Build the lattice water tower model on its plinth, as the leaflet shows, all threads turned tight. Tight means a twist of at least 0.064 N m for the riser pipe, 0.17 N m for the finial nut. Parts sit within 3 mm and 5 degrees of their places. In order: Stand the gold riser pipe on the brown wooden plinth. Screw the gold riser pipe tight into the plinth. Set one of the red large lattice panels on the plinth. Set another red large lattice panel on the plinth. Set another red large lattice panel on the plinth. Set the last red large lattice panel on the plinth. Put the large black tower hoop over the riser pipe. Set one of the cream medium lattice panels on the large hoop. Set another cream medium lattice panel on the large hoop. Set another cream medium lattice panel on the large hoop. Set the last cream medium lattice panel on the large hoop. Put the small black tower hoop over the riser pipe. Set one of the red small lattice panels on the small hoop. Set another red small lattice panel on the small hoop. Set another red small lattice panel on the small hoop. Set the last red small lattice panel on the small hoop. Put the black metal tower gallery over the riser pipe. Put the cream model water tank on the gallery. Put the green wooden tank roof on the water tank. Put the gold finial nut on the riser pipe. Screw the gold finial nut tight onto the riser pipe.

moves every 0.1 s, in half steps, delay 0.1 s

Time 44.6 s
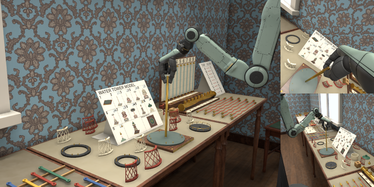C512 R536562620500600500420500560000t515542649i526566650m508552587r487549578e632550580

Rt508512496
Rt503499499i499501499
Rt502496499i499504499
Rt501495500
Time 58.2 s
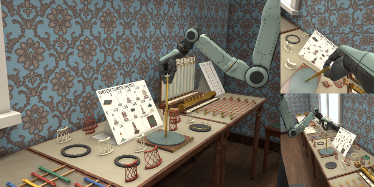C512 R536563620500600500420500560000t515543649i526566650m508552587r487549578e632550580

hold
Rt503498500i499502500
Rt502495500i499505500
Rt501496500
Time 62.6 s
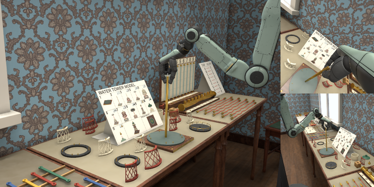C512 R536563620500600500420500560003t521539649i522570651m508552587r487549578e632550579

Rt488504500i511497500
Rt487508500i512493500
Rt492508499i507492499
Rt501508499i500491498
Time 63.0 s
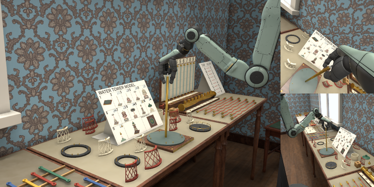C512 R536563620500600500420500560001t510541649i532568651m508552587r487549578e632550579

Rt508509499i495490497
Rt510509499i494490497
Rt509505500i495494498
Rt509504500
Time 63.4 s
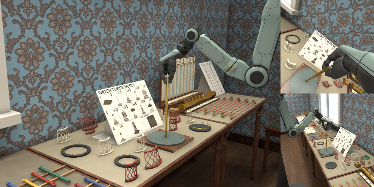C512 R536563620500600500420500560000t510547648i532561650m508552587r487549578e632550580

Rt510505499
Ri497494497
Rt511506498
hold
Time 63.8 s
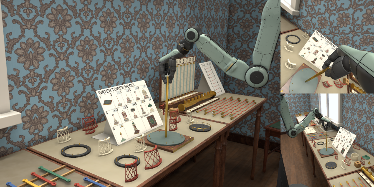C512 R536563619500600500420500560000t510546648i529562650m508552587r487549578e632550579

Rt512507498i498494497
Ri498493497
hold
Rt503498500i499503500
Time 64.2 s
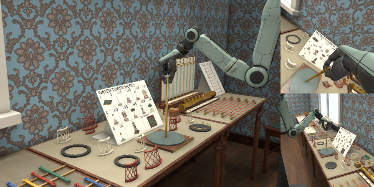C512 R536563619500600500420500560000t511544648i528563650m508552587r487549578e632550579

Rt500496500i501506500
Rt499496500i502505500
Rt497498500i503501500
Rt495502500i505498500
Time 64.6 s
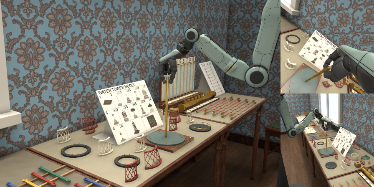C512 R536563620500600500420500560001t513540648i528568650m508552587r487549578e632550580

Rt494505500i505496500
Rt495505500i504495500
Rt500506500i500494499
Rt506508499i496492498
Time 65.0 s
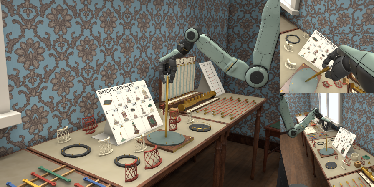C512 R536563620500600500420500560000t507543648i534566650m508552587r487549578e632550580

Rt510510499i494490497
Rt510505500i495493498
Rt510504500i497494498
hold
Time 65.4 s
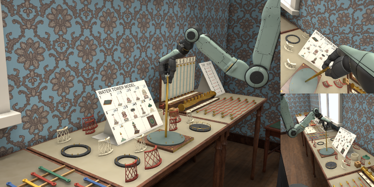C512 R536563620500600500420500560000t509547648i531562650m508552587r487549578e632550580

Ri498494498
Rt510505499
Ri497494497
hold
Ri497494497
Rt511505499
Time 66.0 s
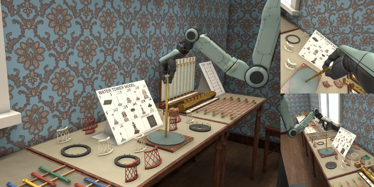C512 R536563620500600500420500560000t509547648i529562650m508552587r487549578e632550580

Rt509507499i498492497
Rt505503499i500496498
Rt501497500i503502499
Rt500495501i504504500
Rt501494501i501505500
Rt504494501i497505501
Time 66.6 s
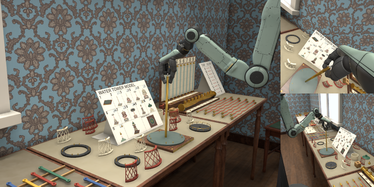C512 R536563620500600500420500560000t510544648i532565650m508552587r487549578e632550579

Rt507495500i493504500
Rt508496500i493503500
Rt499501500i500501500
Rt502501500i497503500m500500502r500500501
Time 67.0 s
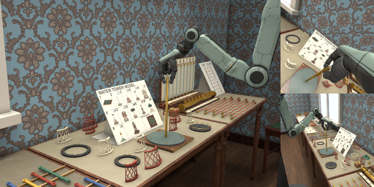C512 R536563620500600500420500560004t516538649i526571650m508552587r487549578e632550579

Rt503501500i496503500m500500503r500500502
Rt504503500i495501500
Rt502506500i498496500
hold
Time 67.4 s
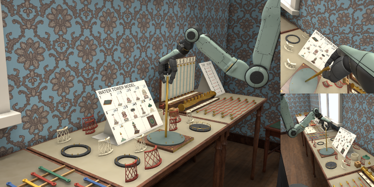C512 R536563620500600500420500560004t519539649i522573650m508552589r487549579e632550579

Rt501500500i500495500
hold
Rt501506499i501497499m500500499
Rt501511497i501494497m500500497r500500497
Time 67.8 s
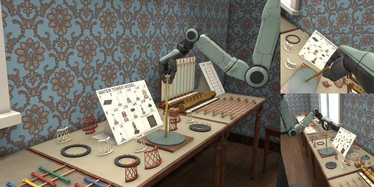C512 R536563620500600500420500560001t519540649i521569651m508552589r487549580e632550579

Rt501514496i502492497m500500496
Ri501491497m500500496r500500496
Rt501511497m500500496r500500497
Rm500500496r500500497
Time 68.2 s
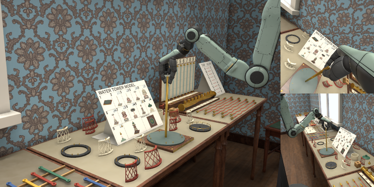C512 R536563619500600500420500560000t519543649i522569650m508553586r487549576e632550579

Rm500500496r500500497
Rm500500496r499500497
Rm500500496r499501497
Rm500500497r500501497
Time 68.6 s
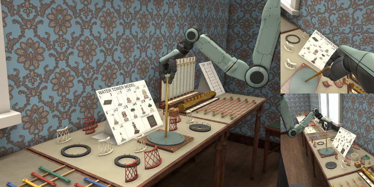C512 R536563620500600500420500560000t519543649i522569650m508553581r487549572e632550579

Rm500501497r500501497
hold
Rm500501498r500501498
hold
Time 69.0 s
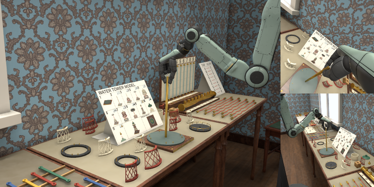C512 R536563620500600500420500560000t519543649i522569650m508554576r486550568e632550579

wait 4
Rt501507498i501493498m500500501r500500501
Rt500497500i501503500m500500502r500499502
Rt499495500i501505500m500500503r500499503
Rt495497500i505503500m500500503r500499503
Rt490502500i508499500m500500503r500500503
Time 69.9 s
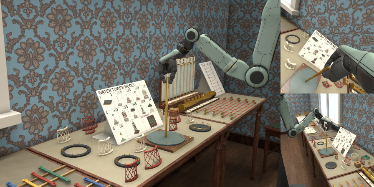C512 R536563620500600500420500560003t519540649i522571650m508554578r487550570e632550579

Rt488506500i510495500m500500503
Rt492508500i507493500r500500502
Rt499508499i502493499
Rt506509499i497491498m500500501
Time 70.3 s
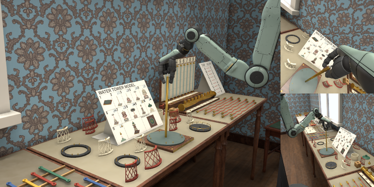C512 R536563620500600500420500560000t506545649i534567650m508554581r487550573e632550580

Rt510510499i495490497r500500501
Rt510505500i496494498m500500501
hold
Rt510505499i497494498m500500501
Rt511506498i497494497r500500501
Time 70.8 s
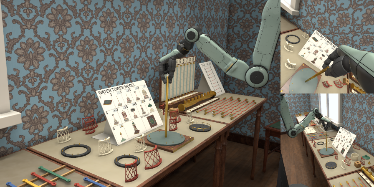C512 R536563620500600500420500560000t510548649i530564650m508554582r486550574e632550579

Ri496494497
Rt513507498i496493497
Rt513507498i496493497
Ri497492497
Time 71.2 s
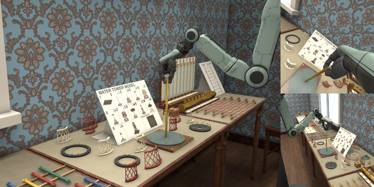C512 R536563620500600500420500560000t511547648i526566650m508554583r486550575e632550579

Rt512508498
Rt507495501i498503500m500500501
Rt506492501i499506500
Rt506491501i499507500
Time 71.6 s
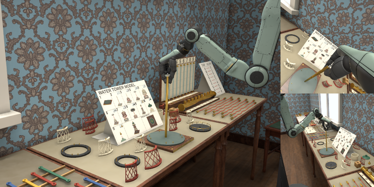C512 R537563621500600500420500560000t514547648i522566650m508554583r486550575e632550580

Rt500496500i502504500
Rt493500500i507500500
Rt488505500i511496500
Rt489508500i510494500
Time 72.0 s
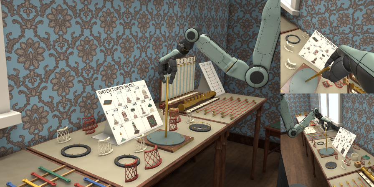C512 R536563619500600500420500560006t518538649i523573650m508554584r486550575e632550579

Rt495508500i505493500
Rt503509499i499492499
Rt509510498i495489497
Rt510510498i495490497
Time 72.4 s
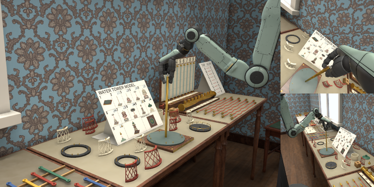C512 R536563619500600500420500560000t508547649i533565650m508554584r486550575e632550579

Rt509505499i496494498
R500500500t510505500i497495498
Rt511506499i497495497
Rt512506498i497494497
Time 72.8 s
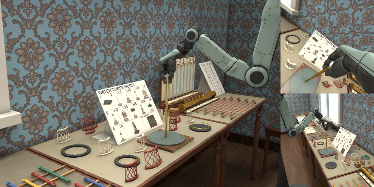C512 R536563620500600500420500560000t509548649i529563650m508554584r486550575e632550579

Rt510506497i496494497
Ri496493497
Rt511508498i496493497
Rt511509498
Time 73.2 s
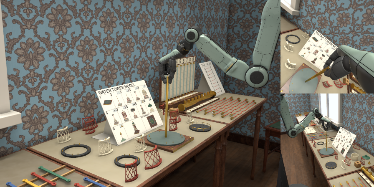C512 R536563620500600500420500560000t513546648i525566650m508554584r486550575e632550579

hold
Rt506505498i501495498
Rt505497500i500503500
Rt505493500i499507500
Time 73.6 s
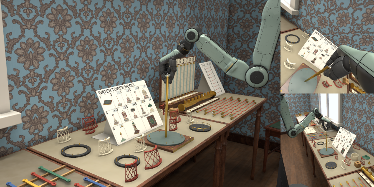C512 R537563620500600500420500560000t515545649i522567650m508554584r486550575e632550580

hold
Rt502497500
Rt499499500i500501500
Ri501500500
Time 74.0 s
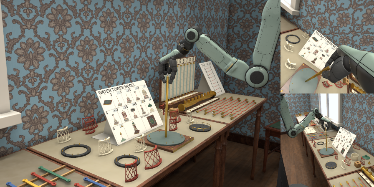C512 R536563619500600500420500560006t520538649i521573650m508554584r486550575e632550579

Rt501500500i500501500
Rt501500500m500499503r500499502
Rt500501500i499501501m500498505r500499505
Rt499500500r500499504
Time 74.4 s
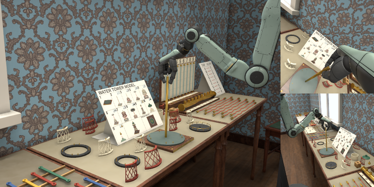C512 R536563620500600500420500560006t520538649i521574650m508554585r487550575e632550579

Rt499498500i499502500m500500502
Rm500500501
R500502500
Ri500501500
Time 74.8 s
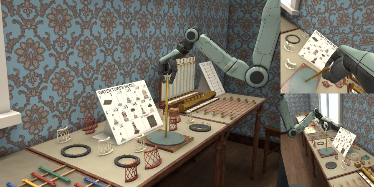C512 R536563620500600500420500560008t519537649i521576650m508552589r487549579e632550579

R500502500
hold
hold
R500502500
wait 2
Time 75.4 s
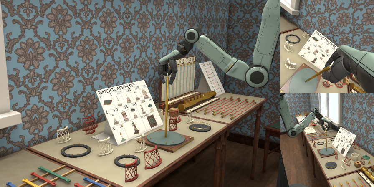C512 R536564620500600500420500560008t519536649i521576650m508552589r487549579e632550579

R500502500
hold
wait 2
R501502498
hold
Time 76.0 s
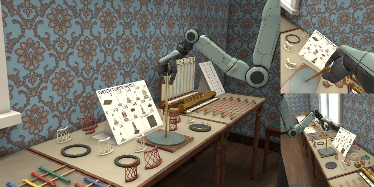C512 R536564620500600500420500560008t519536649i521576650m508552589r487549579e632550579

hold
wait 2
R499496502
hold
R502496501
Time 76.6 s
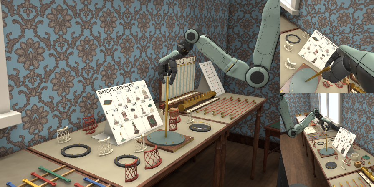C512 R536564620500600500420500560008t519536649i521576650m508552589r487549579e632550579

R503496500
R500496500
hold
hold
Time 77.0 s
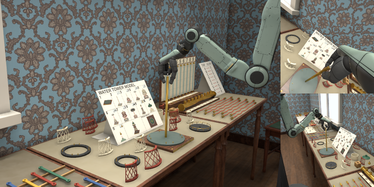C512 R536563620500600500420500560008t519536649i521576650m508552589r487549579e632550579

hold
Rt500503500i500497500
Rt500505500i500496500
Ri500495500
Rt500504500i500495500
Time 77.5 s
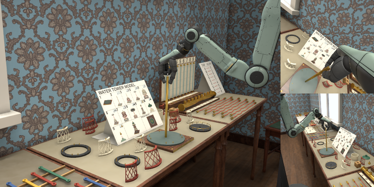C512 R536563620500600500420500560004t519540649i521573650m508552589r487549579e632550579

Rt500499500i500495500
Rt500499500i500495500
R500500500t500501500i500498500
Rt501506498i501496498m500500499
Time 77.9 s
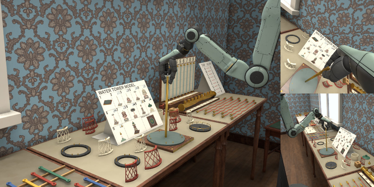C512 R536563620500600500420500560002t519539649i522568651m508552589r487549579e632550579

Rt501511497i501492497m500500496r500500497
Rt501513496i502489496
Rm500500496r500500496
Rm500500496r500500497
Rm500500496r500500497
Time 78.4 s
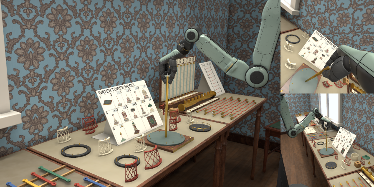C512 R536563620500600500420500560000t519542648i522568650m508552586r487549577e632550579

Rm500500496r500500497
Rm500500496r500501497
hold
Rm500500497r500501497
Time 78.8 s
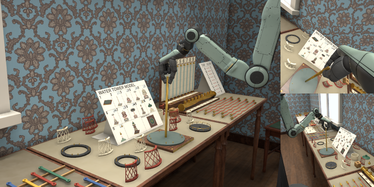C512 R536563620500600500420500560000t519542648i522568650m508553580r487549572e632550579

hold
Rm500501498r500501497
hold
hold
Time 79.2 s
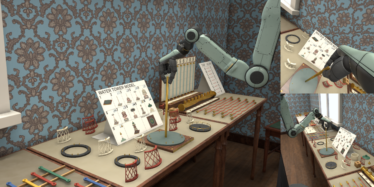C512 R536563620500600500420500560000t519542648i522568650m508553577r487550569e632550579

R500500500500506500500
R500500500500520500500
R500498500500528500500
R500500500500530500500
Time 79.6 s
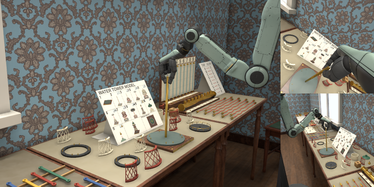C512 R536563620500600500425500566000t519542648i522568650m508554577r487551568e632550579

R500500500500530500500
R500498500500530500500
R500498500500530500500t503509498i501492497m500500499r500501499
R500500500501530498500t504508498i501494498
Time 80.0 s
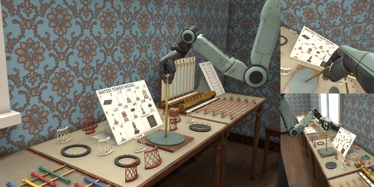C512 R536563620500600500442500581000t517542648i522568650m508554577r487551568e629549579

R500500500501528498500
R500498500500522500500t505509498
hold
Rt506510497i501492497
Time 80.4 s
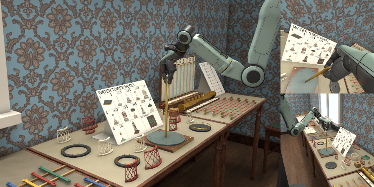C512 R536563620500600500460500592000t517542648i522567650m508554576r486552567e626549579

Rt506509498i501494498
Rt506505499i500497499r500500501
R500500500t503503500i500499500
Rt499500500i500499500r500500499
Rt499500500i500500499r500500499
Rt499500500i500500499
Rt500499500i500501500
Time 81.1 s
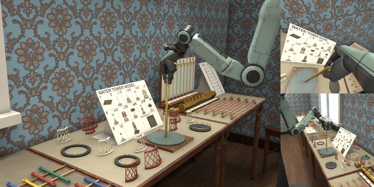C512 R536563620500600500460500592001t517540649i522568650m508554576r486552567e626549579

Ri500501500
Rt501498499i500502500
hold
Ri500502500m500500501r500499502
Rt501500500i499502500m500499506r500498506
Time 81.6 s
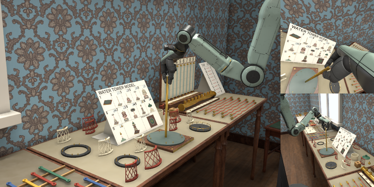C512 R536563620500600500460500592004t517539648i522571650m508554576r486552567e626549579

Ri499502501m500499505r500497508
Rt502500501m500499509r500498508
Rm499500505r500499506
Rm499501505r500500504
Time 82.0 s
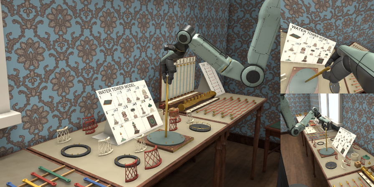C512 R536563620500600500460500592005t518538648i521573650m508552582r487548575e626549579

Ri500501500m500500503r500500503
R500500500500492500500m500500503
R500500500500476500500m500500502
R500500500500464500500m500500502
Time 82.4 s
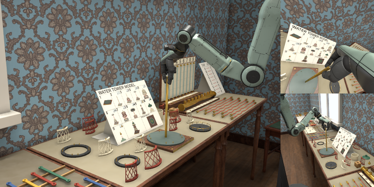C512 R536563620500600500458500591006t519538649i521574651m508552588r487548579e626549579

R500498500500462500500
R500498500500462500500
R500500500499464502500
R500500500499468502500
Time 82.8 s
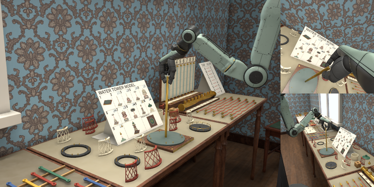C512 R536563620500600500437500578006t519538649i521574651m508552590r487548580e630550579

R502500501500470500500
R502500501500468500500
R500500500499468502500
R500500500499470502500
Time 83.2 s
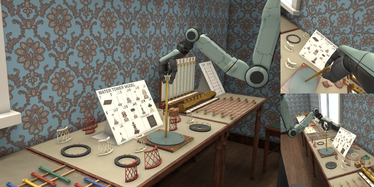C512 R536563620500600500417500556006t519538649i521574651m508552590r487548580e632550580

R500500500500470500500
R500500500500468500500
R500500500500468500500
R500500503500470500500
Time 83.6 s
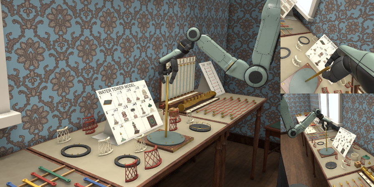C512 R536563619500600500406500534006t519538649i521574651m508552590r487548580e632550581

R499500502500468500500
R500500500499476502500
R500500500499490502500
hold
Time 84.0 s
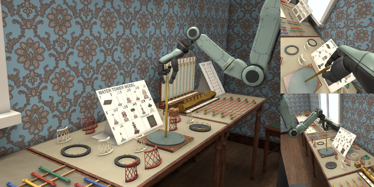C512 R536563620500600500401500514006t519538649i521574651m508552590r487548580e631549583

hold
hold
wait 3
Rt500505500i500495500
Rt500506500i500494500
